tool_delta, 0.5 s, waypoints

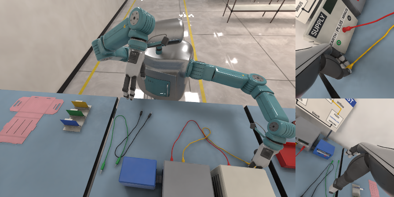R -54 367 370, 0 100 0, -41 0 -91, 96, tips 15 -12 123, 21 106 124, 4 106 125. L 478 715 165, 11 99 -8, 62 0 79, 7, tips 15 -37 124, 21 -59 125, 4 -59 125. Base. Camera 1556, -3 77 64, 100 4 0

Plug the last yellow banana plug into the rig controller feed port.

R500500500 L524498395501500507493t502479492i499515494m501508497 B500500500
